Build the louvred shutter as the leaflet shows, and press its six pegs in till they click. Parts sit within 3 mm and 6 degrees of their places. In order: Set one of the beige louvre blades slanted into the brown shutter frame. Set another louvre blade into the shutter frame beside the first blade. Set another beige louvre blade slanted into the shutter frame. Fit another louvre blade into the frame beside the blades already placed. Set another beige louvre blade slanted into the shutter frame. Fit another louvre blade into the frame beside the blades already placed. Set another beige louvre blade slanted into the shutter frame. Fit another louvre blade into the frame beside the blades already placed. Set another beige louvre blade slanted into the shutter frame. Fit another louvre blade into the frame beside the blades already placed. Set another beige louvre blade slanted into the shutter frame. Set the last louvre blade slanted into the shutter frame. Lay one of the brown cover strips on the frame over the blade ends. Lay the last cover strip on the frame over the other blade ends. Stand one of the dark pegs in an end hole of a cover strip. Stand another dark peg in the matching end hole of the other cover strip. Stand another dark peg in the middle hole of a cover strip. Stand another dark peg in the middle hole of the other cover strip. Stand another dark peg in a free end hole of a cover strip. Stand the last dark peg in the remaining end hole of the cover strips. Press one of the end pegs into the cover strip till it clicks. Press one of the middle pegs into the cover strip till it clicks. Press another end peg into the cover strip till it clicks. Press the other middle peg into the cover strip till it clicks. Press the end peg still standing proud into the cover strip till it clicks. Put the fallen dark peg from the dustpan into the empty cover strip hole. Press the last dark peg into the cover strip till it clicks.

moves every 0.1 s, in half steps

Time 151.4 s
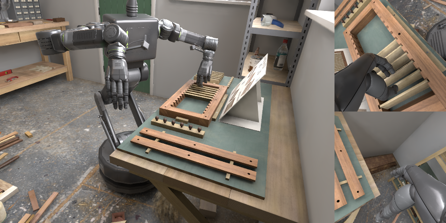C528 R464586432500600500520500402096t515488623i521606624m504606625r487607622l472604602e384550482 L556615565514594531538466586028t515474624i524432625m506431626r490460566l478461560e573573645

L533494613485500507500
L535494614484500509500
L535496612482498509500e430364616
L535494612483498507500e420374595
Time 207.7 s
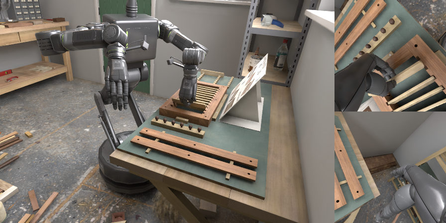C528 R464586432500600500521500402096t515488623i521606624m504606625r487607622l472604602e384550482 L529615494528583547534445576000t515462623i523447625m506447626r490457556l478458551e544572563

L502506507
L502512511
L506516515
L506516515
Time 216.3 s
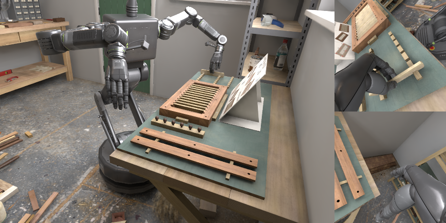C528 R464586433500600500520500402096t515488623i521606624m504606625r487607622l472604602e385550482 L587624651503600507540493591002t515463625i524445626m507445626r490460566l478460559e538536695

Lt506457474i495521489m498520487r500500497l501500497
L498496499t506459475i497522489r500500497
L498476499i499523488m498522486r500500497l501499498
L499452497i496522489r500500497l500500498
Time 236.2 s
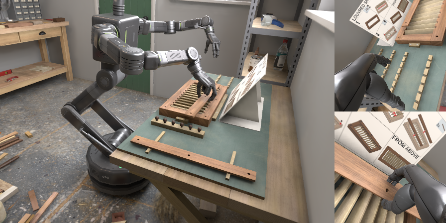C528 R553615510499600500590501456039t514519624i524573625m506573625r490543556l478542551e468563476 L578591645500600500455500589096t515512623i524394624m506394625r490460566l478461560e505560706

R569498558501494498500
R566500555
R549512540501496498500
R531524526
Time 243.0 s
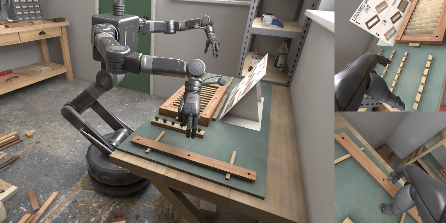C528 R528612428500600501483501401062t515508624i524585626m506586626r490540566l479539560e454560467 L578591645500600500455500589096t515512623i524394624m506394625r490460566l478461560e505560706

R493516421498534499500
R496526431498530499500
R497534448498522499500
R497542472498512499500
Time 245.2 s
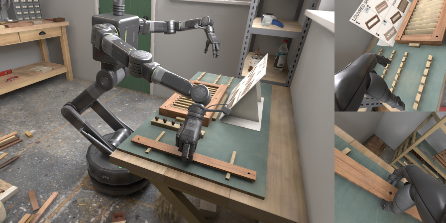C528 R527630412500600500460500408042t515516625i524573626m506573625r490540566l479539560e473567481 L578591645500600500455500589096t515512623i524394624m506394625r490460566l478461560e505560706

Rt501517497i499494498m500492498r500500497l500500497
Rt501519496i499492498m500491497l501500497
Rt501519496i499491498m500490497r500500497
R497486501r500500497l501501497
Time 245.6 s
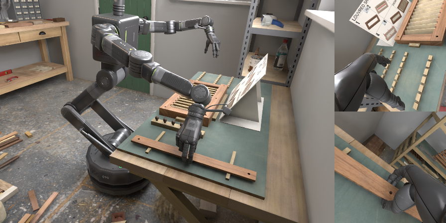C528 R527630412500600500460500408039t515518624i524572625m506572625r490540563l479539557e473568481 L578591645500600500455500589096t515512623i524394624m506394625r490460566l478461560e505560706

R497464503r500500497
R495446507498496499500r500500497l500500498
R489446519500488500500r500500497l500500498
R483452530500482500500
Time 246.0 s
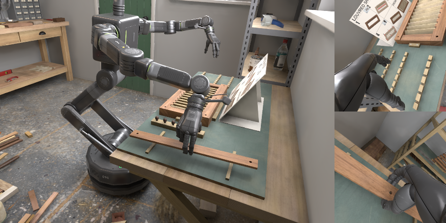C528 R526621414500600499465499406039t515518624i524572625m507572625r491540559l479540553e465564474 L578591645500600500455500589096t515512623i524394624m506394625r490460566l478461560e505560706

R479460541501476498500
R477474555500468500500r499501498l500501498
R473484567502462501500
R473492573502460501500
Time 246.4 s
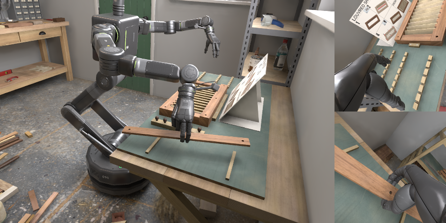C528 R521616426500600499487499401039t515518624i524572625m507572625r490541557l479541551e448561464 L578591645499600500455500589096t515512623i524394624m506394625r490460566l478461560e505560706

R472492575502460501500r500502499l500501499
R474492576502460501500
R478492577502460501500
R480494582502460501500
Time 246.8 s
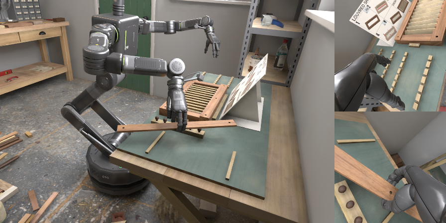C528 R517615441500600499516499401039t515518624i524572625m507572625r490542556l478541551e434559460 L578591645500600500455500589096t515512623i524394624m506394625r490460566l478461560e505560706

R482494583502460501500
R483494585500460500500
R488494589500460500500
R489494593502460501500
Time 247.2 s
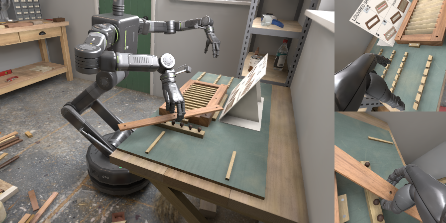C528 R514614457500600499540499408039t515518624i524572625m507572625r490542556l478541551e427559459 L578591645500600500455500589096t515512623i524394624m506394625r490460566l478461560e505560706

R493494595502460501500
R495496600502460501500
R496498602500462500500e509496499
R499498608500462500500
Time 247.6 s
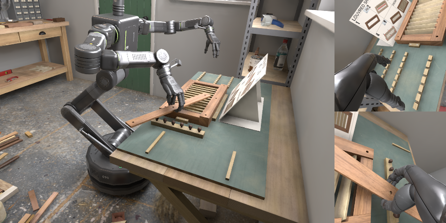C528 R513614480500600499567499425039t515518624i524572625m507572625r490542556l478541551e427559459 L578592645499600500455500589096t515512623i524394624m506394625r490460566l478461560e505560706

R502496611500462500500
R505498614502462501500
R507500615502466501500
R511500616502470501500
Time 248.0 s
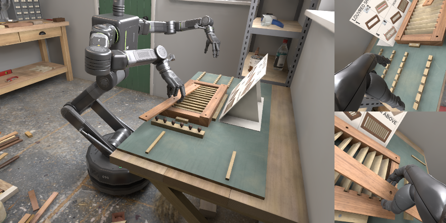C528 R514614504500600500583500445039t515518624i524572625m507572625r490542556l478541551e436560461 L578591645500600500455500589096t515512623i524394624m506394625r490460566l478461560e505560706

R515498615500476500500
R518500612500482500500
R521500609502486501500e595512544
R523500599502490501500e591508549
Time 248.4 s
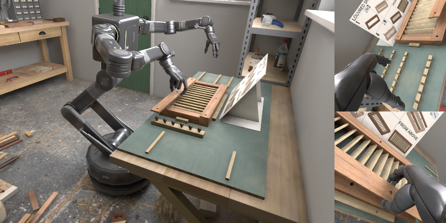C528 R519615527500600500590500456039t515518624i524572625m507572625r490542556l478541551e454564467 L578591645500600500455500589096t515512623i524394624m506394625r490460566l478461560e505560706

R524500595500492500500
R524502591500494500500
R521506579501494498500
R513518553
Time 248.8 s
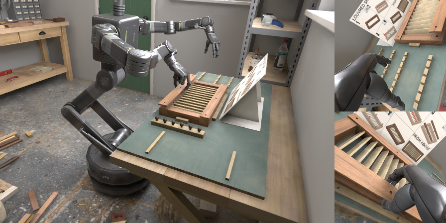C528 R524616545500600500592500460039t515518624i524572625m507572625r490542556l478541551e472566479 L578592645499600500455500589096t515512623i524394624m506394625r490460566l478461560e505560706

R505522529
R501512511502500501500
hold
hold
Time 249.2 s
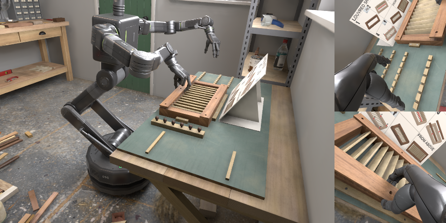C528 R525619547499600500592501460039t515518624i524572625m507572625r490542556l478541551e474568482 L578591645500600500455500589096t515512623i524394624m506394625r490460566l478461560e505560706

hold
R499502497498500499500
R499504497496500501500
R499506497
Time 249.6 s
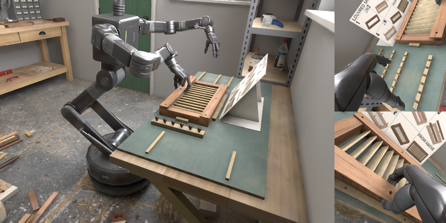C528 R525620547499600499592500460039t515518624i524572625m507572625r490542556l478541551e475569483 L578591645500600500455500589096t515512623i524394624m506394625r490460566l478461560e505560706

R501508498497500501500
R499512497
R498512499
R498508499
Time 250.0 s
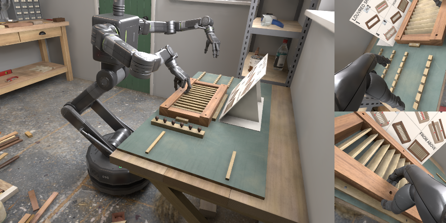C528 R525622547499600498592500460039t515518624i524572625m507572625r490542556l478541551e475570483 L578591645500600500455500589096t515512623i524394624m506394625r490460566l478461560e505560706

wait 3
Rt501509499i500496500m500495499
Rt500501500i500501500m500500501
Rt500499500m500501500
Rt500499500i500502500m500502500
R496502499t500499500i500503500m500503500
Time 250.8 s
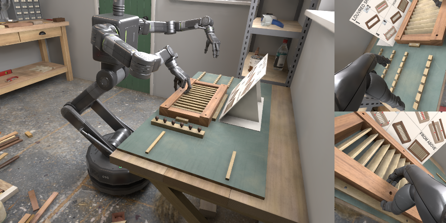C528 R525622547499600498592500460042t515515624i524573625m506573625r490542556l478541551e475570483 L578592645499600500455500589096t515512623i524394624m506394625r490460566l478461560e505560706

Rt500498500i500504500m500504500
Rt500496500i500508500m500509500r500500503l500500502
Rt500497500i499508500m500510500r500499504l500499503
Rt500499500i499507500m500509500r500497504l501498506
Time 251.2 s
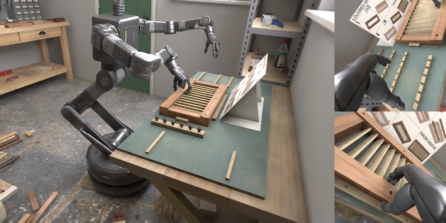C528 R525623547499600498592500460053t515512624i524580625m506581625r490542559l478541553e475570483 L578591645500600500455500589096t515512623i524394624m506394625r490460566l478461560e505560706

Ri499505500r500499505l500499503
Rt500501500
Rm501501501r500501503l500500502
R499492497r500500502
